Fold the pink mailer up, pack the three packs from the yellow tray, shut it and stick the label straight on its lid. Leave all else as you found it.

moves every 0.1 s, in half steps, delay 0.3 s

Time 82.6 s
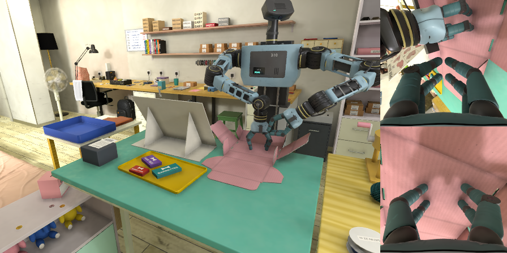C519 R578620517500600501598501483060t519464632i519540632m481537631r481463631e526538565 L582590487431564534551577461003t519510631i519490631m481490631r481510631e684534502

Rr500521495 L462572431
Rt500503500i500483498m500485498r500507499 L477548461
Rt500496501i500495500m500497501r500494502
Rt500493502i500502502m500505502r500489503
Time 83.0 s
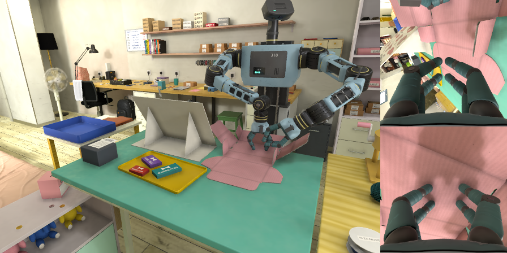C519 R578621516500600501599500483035t519477629i519528629m481526629r481482628e527538565 L573598470428563531548576457003t519510631i519490631m481490631r481510631e668540499

Rt500491502i500504502m500507502r500489502
Rt500491502i500506502m500508503r500489502
Rt500492502i500507503m500509503r500490502 L498506504
Rt500492501i500507502 L500520514500502500500
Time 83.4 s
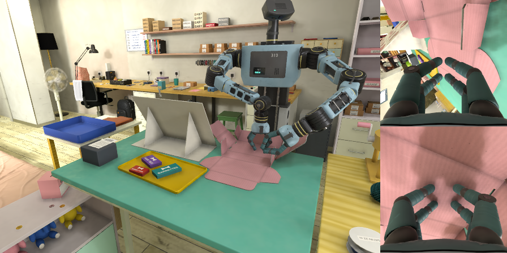C519 R578621516498600501598502482034t519475629i519525629m481523628r481478629e527538565 L571601468428563529548576456003t519510631i519490631m481490631r481510631e666541499

Rm500509502r500493501 L501532526
Rm500509502r500494501 L503524532
Ri500506502 L507506532
Ri500506502r500494501 L511488530
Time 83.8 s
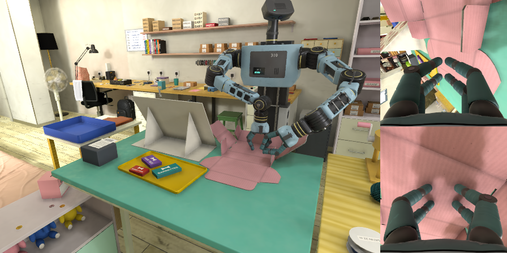C519 R577620516498600501598502482042t519469630i519527629m481525629r481473630e527538565 L571603470428563530548576456003t519510631i519490631m481490631r481510631e666542500

Rt500497501 L515482532
Rm500509502 L517484536
Rr500494501 L519486539
Ri500506502 L523488549e542482503
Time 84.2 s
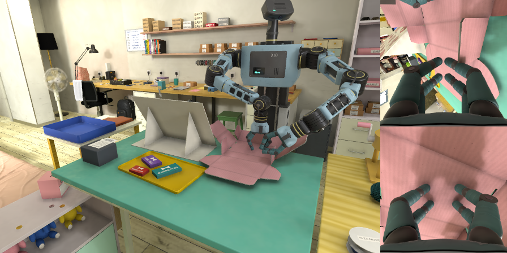C519 R577620516498600501598502482043t519468630i519528629m481525629r481472630e527538565 L572603474428563529548576455003t518509631i519490631m481490631r481510631e669542500

L526492557t501502501
L530498565
L534504571t501504501
L536514573t501506502
